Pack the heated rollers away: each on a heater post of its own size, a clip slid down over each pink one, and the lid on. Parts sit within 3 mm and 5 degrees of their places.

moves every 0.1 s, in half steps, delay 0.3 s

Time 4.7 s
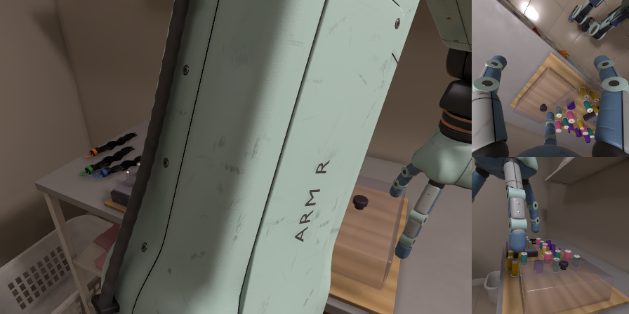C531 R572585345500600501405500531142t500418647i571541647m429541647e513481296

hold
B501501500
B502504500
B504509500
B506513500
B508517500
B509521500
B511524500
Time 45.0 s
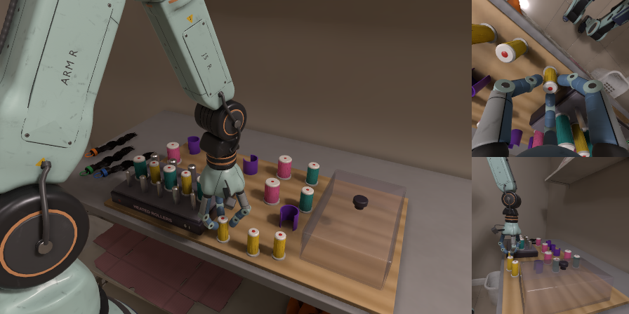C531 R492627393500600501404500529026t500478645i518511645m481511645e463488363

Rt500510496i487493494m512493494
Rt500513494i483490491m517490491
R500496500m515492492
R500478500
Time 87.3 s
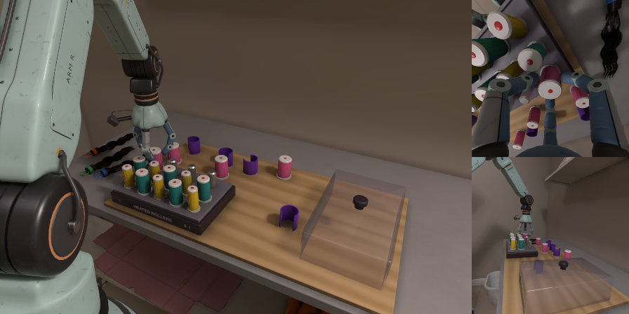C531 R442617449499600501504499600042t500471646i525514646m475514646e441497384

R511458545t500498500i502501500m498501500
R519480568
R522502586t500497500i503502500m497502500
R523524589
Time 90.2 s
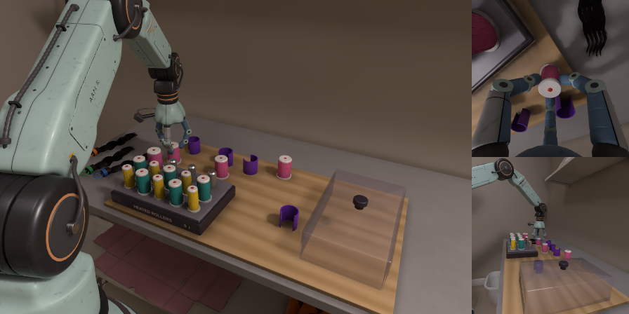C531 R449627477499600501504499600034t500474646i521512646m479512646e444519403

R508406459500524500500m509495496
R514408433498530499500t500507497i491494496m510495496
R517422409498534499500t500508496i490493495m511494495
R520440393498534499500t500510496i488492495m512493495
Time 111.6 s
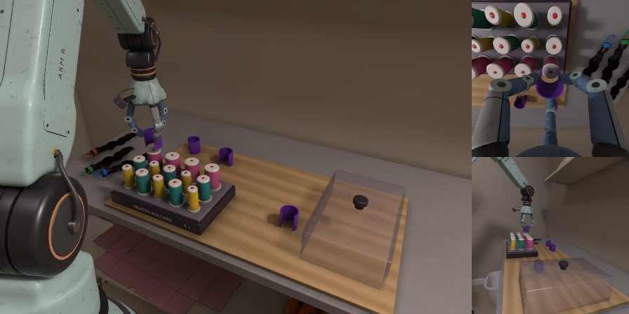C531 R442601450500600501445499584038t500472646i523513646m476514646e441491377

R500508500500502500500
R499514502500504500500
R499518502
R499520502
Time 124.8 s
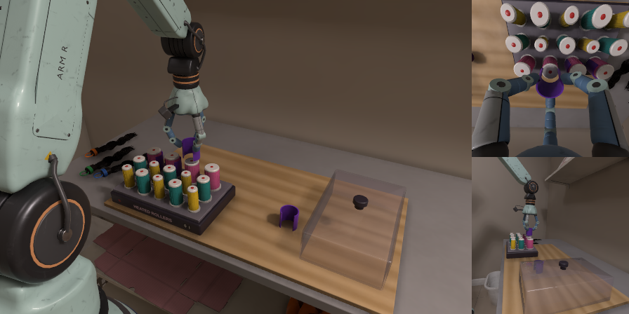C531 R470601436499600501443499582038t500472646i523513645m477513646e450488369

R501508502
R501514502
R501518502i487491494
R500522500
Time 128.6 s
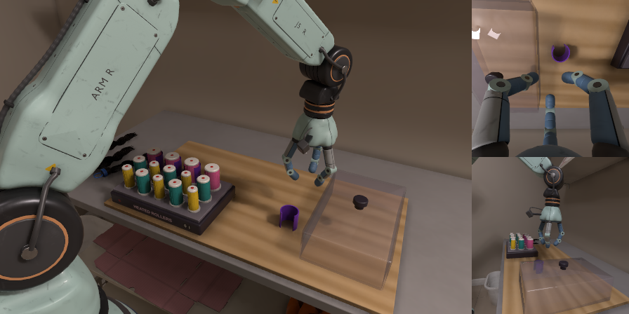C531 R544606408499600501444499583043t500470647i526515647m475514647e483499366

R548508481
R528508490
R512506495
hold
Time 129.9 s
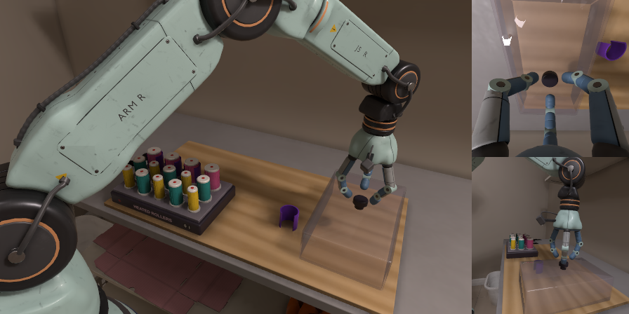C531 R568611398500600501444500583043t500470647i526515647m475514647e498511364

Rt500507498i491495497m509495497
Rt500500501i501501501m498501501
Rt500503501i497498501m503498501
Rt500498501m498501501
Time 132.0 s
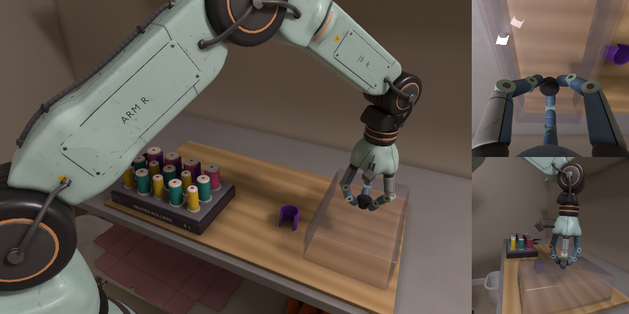C531 R570615396500600501444499583025t500478646i517510645m482511645e499513363

R500504500t500509496i490494495m510493495
Rt500503499i496498499m504498499
R500500500t500499500i501500500m499501500
Rt500497500i502501500m498501500
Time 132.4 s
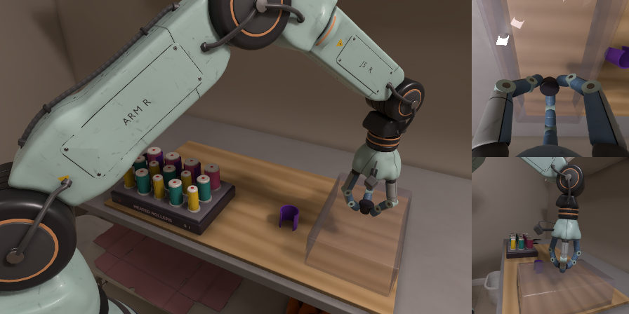C531 R570616395500600501444500583025t500478646i517510646m482511646e501513363

Rt500496500i504502500m496502500
Rt500495500i506504500m494503500
Ri506503500
R500496500t500498500
R498478501
R491460502t500498500i503502500m497501500
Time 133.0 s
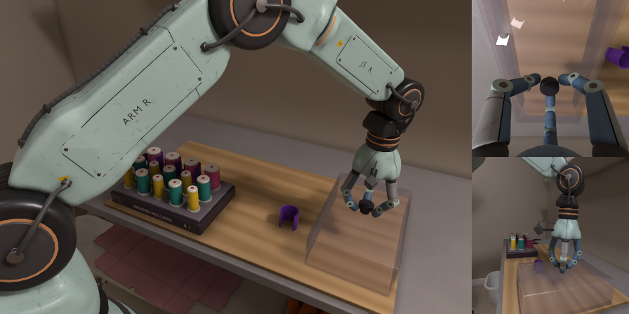C531 R570616395500600501444500583035t500473646i521512646m478513646e501513363

R473462506i502501501m498501501
R448480513500498500500t500496501i504502501m496502501
R418504523500494500500t500497500
R396524527500494500500t500495500i504503500m496503500
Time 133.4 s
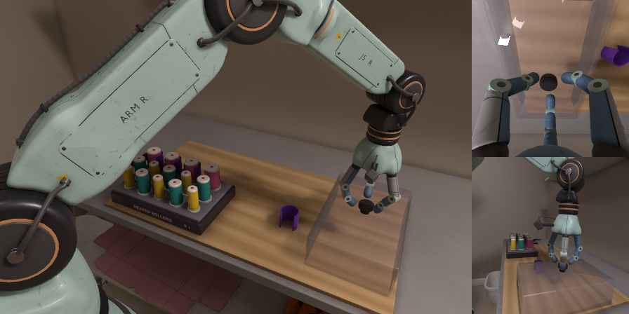C531 R570612395500600501444500583042t500471646i525515646m475515646e499511362

R386534530499494502500i503502500m497502500
R391536528499494502500
R414536522
R439532515500496500500
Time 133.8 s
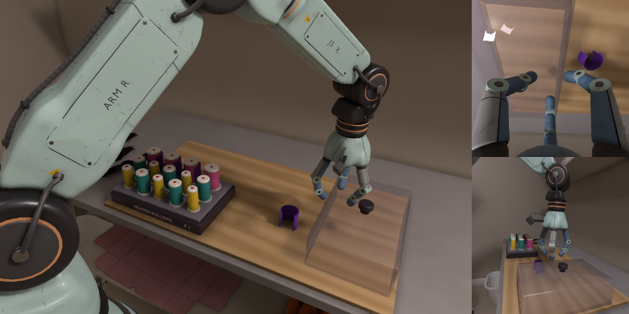C531 R553612399501600501441500581051t500466647i529517647m471517647e488502364

R466528509
R489520503501500502500
R498512501
hold
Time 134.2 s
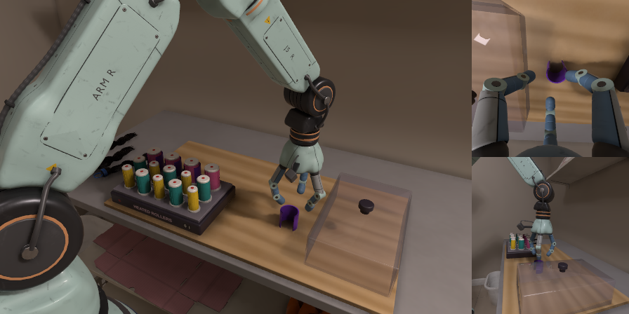C531 R533620404501600500439500579055t500464647i531518647m469518647e481499367

hold
hold
R500512500500494500500
R498522499500490500500i499499500m501499500
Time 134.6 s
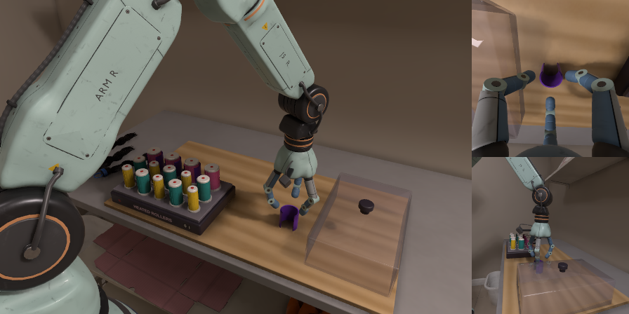C531 R532623405500600501438499579056t500464647i531518647m469518647e481500368

R498528499t500504499i494496498m506496498
R500528500t500504500i497498500m503498500
R500522500t500504500i495497499m505497499
R500512500t500503501i497499501m503499501
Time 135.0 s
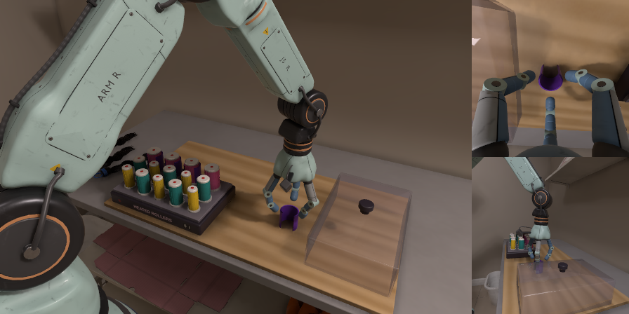C531 R531626405500600501435499576055t500464646i531518647m469518647e482501369

Rt500504500i497498500m503498500
R500502500t500502500
Rt500506498i492495497m508495497
Rt500510496i486492494m514492494
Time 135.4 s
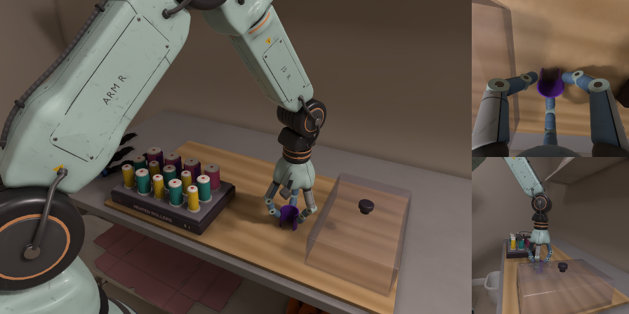C531 R531630405500600501435499576044t500469647i526515646m474515646e484503370

Rt500512495i484491493m516491493
Ri485492494m515492494
R498498501t500511496
R493482504
R483462509
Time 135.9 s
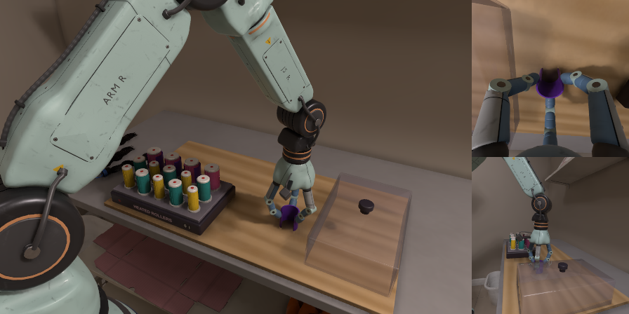C531 R531630405500600501435499576038t500472646i524513646m476513646e484503370

R458444521500502500500
R436436533500504500500
R418434542500506500500
R411438546499506502500
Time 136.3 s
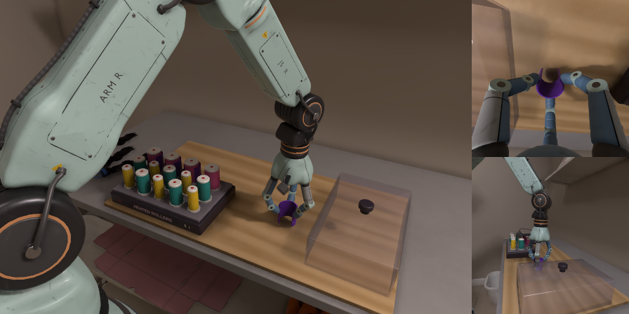C531 R529626406500600501435499576038t500472645i524513646m477513646e481501369

R408442549499506502500
R403446550499506502500
R404452548499506502500
R410460548499506502500
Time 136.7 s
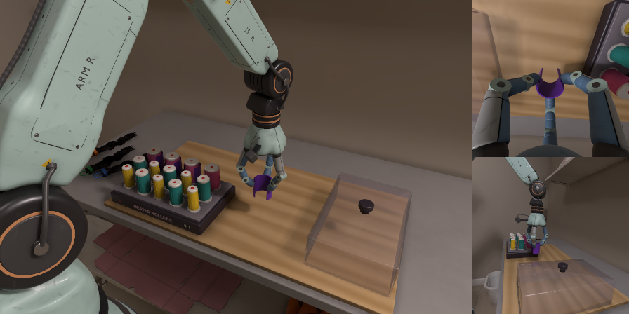C531 R513612414500600501438499579038t500472645i524513646m477513646e468492367

R430476539499504502500
R448492528
R468506517501502502500
R485512508
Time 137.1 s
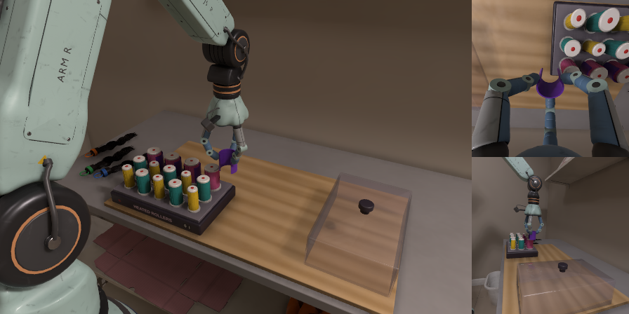C531 R492601425500600501442500581038t500472645i524513646m477513646e456487364

hold
R500504500
hold
R500500500
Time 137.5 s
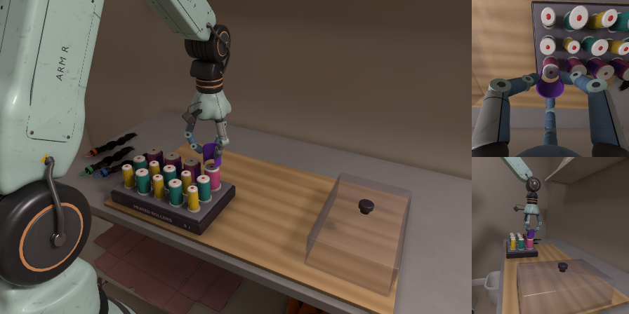C531 R484601429500600501443499582038t500472645i524513646m477513646e454487366

R500500500
R499506502500502500500
R499514502500504500500
R499518502500504500500
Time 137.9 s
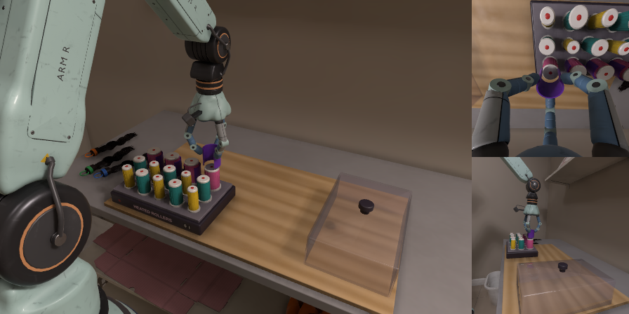C531 R484602429499600501443499582038t500472645i524513646m477513646e454487366

R500520500
R500532500
R502546501
R502552501
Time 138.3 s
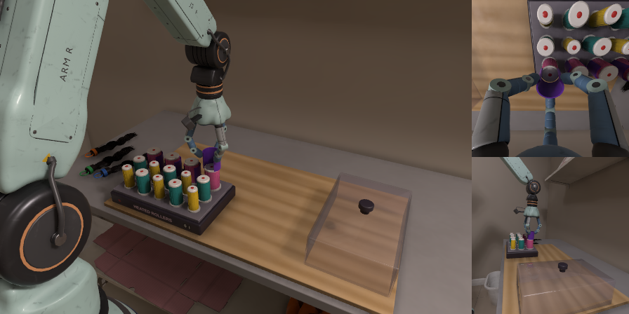C531 R483605429499600501445499584038t500472645i524513646m477513646e454488367

R500550500t500508498i489494496m511494496
R498538499t500503499i496498499m504498499
R500522500t500499500i501501500m499501500
Rt500497500i502501500m498501500
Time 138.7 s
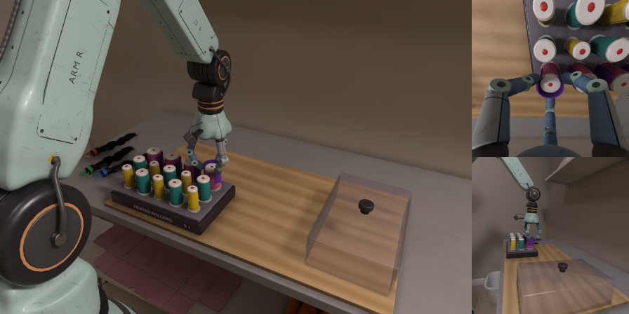C531 R484615429499600501445499584038t500472645i524513646m477513646e457491372

Rm498501500
hold
Rt500501500
Rt500499500i502501500m498501500
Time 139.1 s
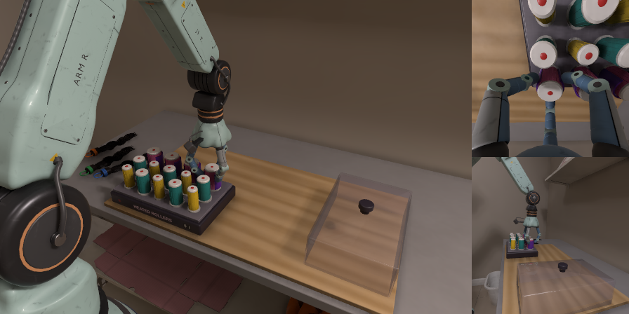C531 R484619429499600501445499584043t500470646i526514646m475514646e458493375

Ri502502500
R500494500
R500476500t500499501m499501501
R502458499
R517448493
R536448484t500501500m501499500
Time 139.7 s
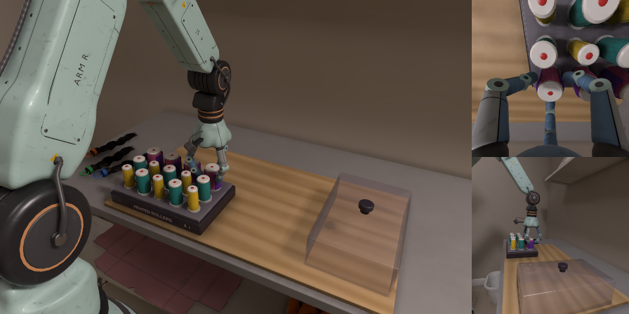C531 R484618429499600501445499584047t500468646i527516646m473515646e458493375

R569464473
R595484462
R610496456t500504499i496497499m506497498
R612498455499500498500t500502500i498499501m501500500
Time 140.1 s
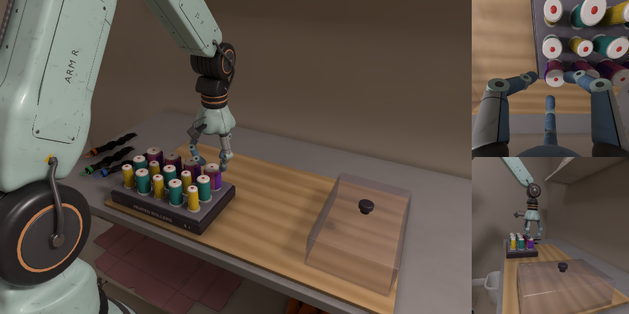C531 R488608427499600501445499584048t500468647i528516646m472516647e457489369

R617498452t500505499i495497499m506497498
R616496454t500499501i500500501m498501501
R617498452t500499500
R617498452
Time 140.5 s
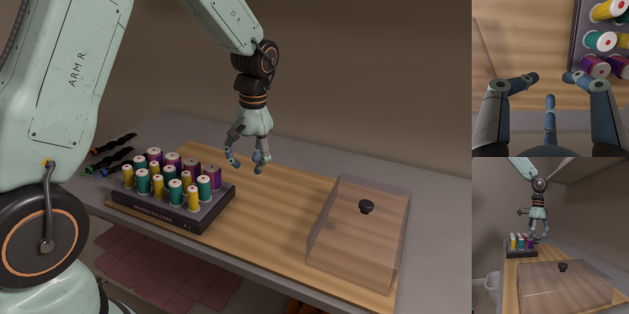C531 R511606418499600501445499584042t500471646i526515646m476514646e465491366

R614496455501498498500t500499500
R614498455
R614500455
R607504457
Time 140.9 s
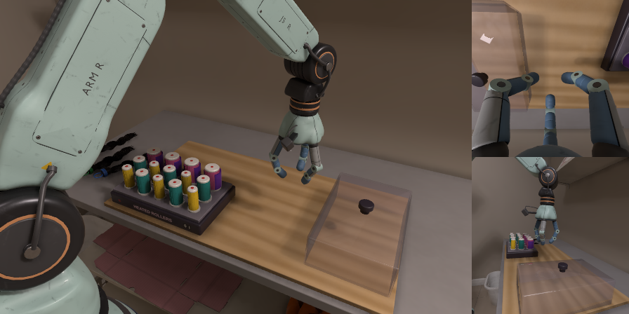C531 R537605408499600501445499583042t500470646i525515647m474515647e478496365

R583510467
R557514478
R533514487
R516514494
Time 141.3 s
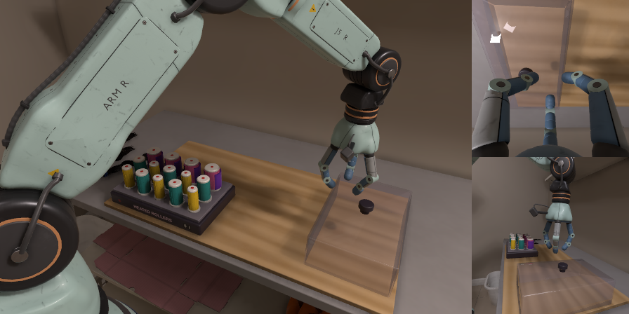C531 R561605398499600501444499583043t500470647i525515647m474515647e492505362

hold
R501502498
hold
R500500500
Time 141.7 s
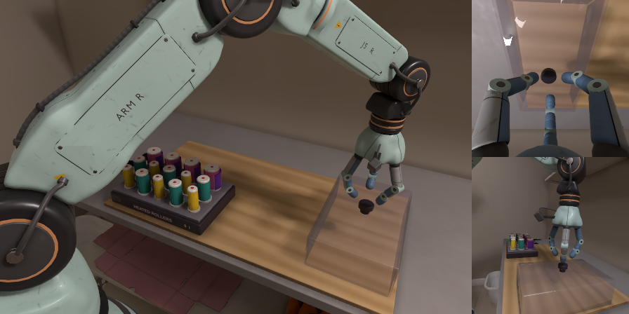C531 R570608395500600501444499583043t500470647i525515647m474515647e498510362

R499502502
R500510500
R500520500
R502528501
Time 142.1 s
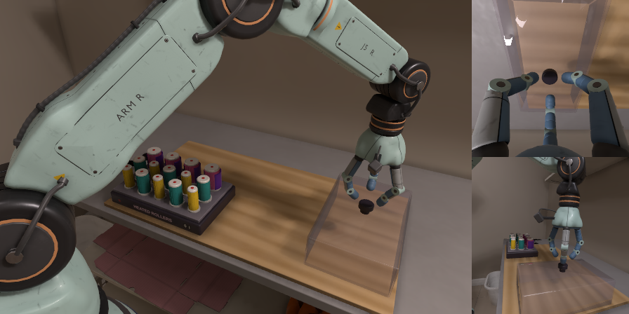C531 R570608395500600501444499583043t500470647i525515647m474515647e498510361

R502532501t500501500i499500500m501500500
R500526500t500505499i493496498m507496498
R500516500t500503500i498499500m503499500
R500508500t500507498i491495497m509495497
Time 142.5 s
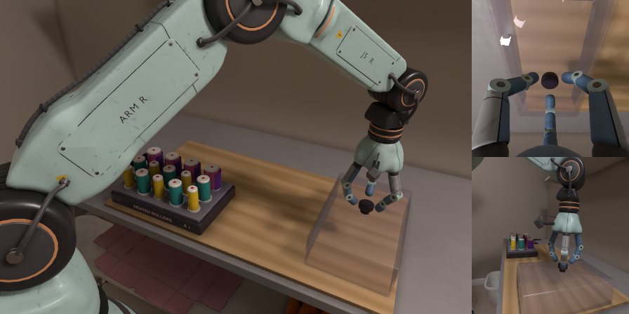C531 R571613395500600501444499583043t500470647i525515647m474515647e499512362

Rt500500501i502501501m499501501
hold
Rt500503501i503501501m501499501
Rt500505500
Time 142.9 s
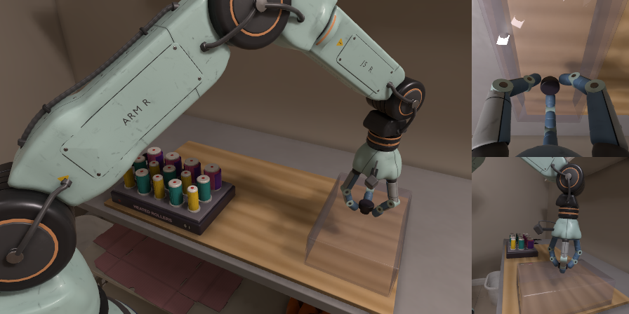C531 R571616395500600501444499583031t500476646i520512645m480512645e500513363

Rt500505500m504497500
Rt500504498i495497498m504498498
Rt500510495i486492494m512493494
R498502501t500516492i480489490m519489489
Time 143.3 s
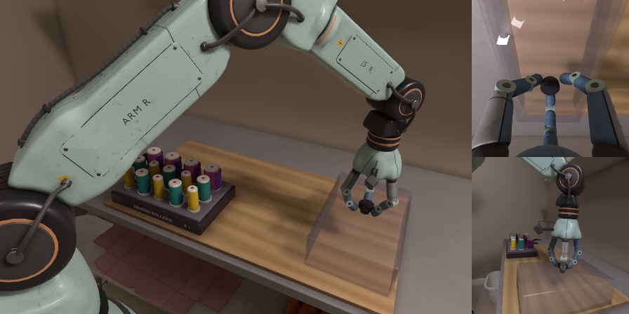C531 R571616395500600501444499583031t500477647i523513646m480511646e500513363

Rt500516492
Rt500512495i487493494m514491493
R500500500
hold
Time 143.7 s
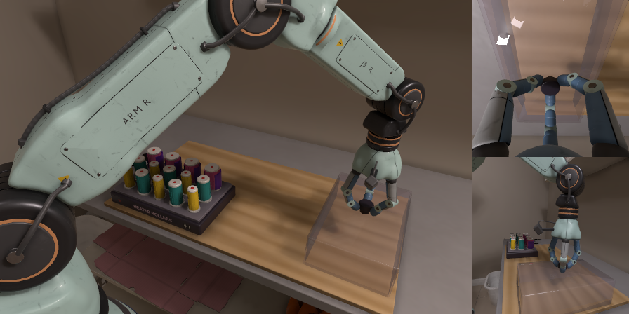C531 R571616395500600501444499583025t500479646i518510645m483510645e500513363

hold
R500478500498502499500m513491493
R499454502498504499500
R493424502500514500500t500513494i486492493m514490492
R482408503500522500500t500515493i484490491m517489490
R464406510500528500500t500516492i482489490m519488488
R442418518499532502500t500517492i481488489m520487488
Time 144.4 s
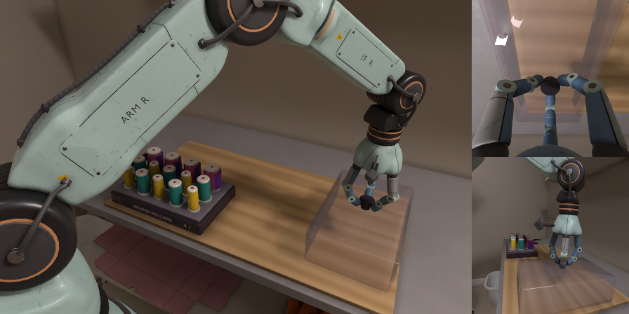C531 R571612395501600500445500584025t500479646i518511645m482510646e499511362

R423440525499532502500
R410462529500534500500
R400478532500536500500
R399490530499536502500
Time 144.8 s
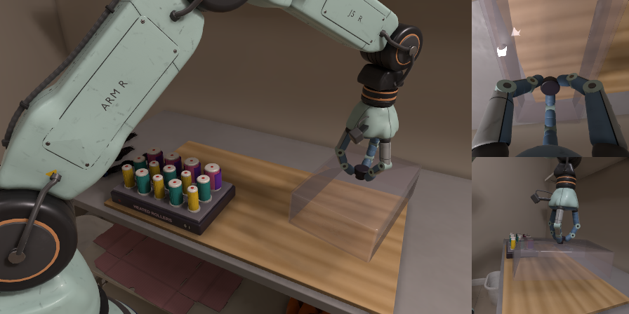C531 R563593397500600500464500593025t500479646i518510645m483510645e489501360

R398494532501538502500
R398496532501540502500
R398496532499540502500
R398494532499540502500
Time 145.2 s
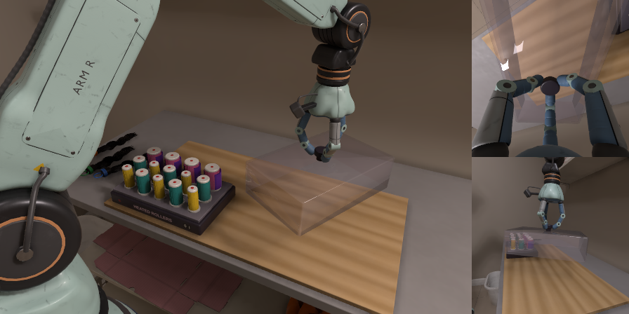C531 R541587403501600500490500599025t500479646i518510645m483510645e474491359

R398494532499540502500
R398494532500540500500
R398494534502538501500
R398496534501538502500
